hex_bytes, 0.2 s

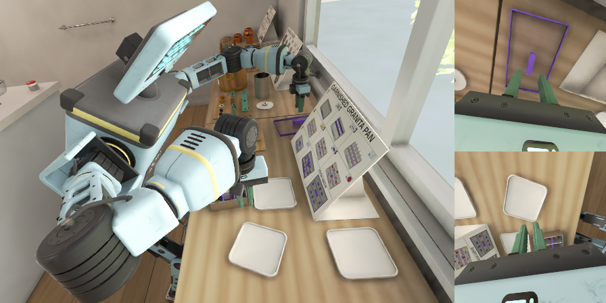R -16 478 414, 0 100 0, -99 0 -11, 13. L 260 560 1012, 0 100 0, 8 0 -100, 34. Base. Camera 659, -8 60 79, 99 13 0

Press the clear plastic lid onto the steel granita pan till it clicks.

8037FC800800800800E2B8137F58BB800800800B08800800800
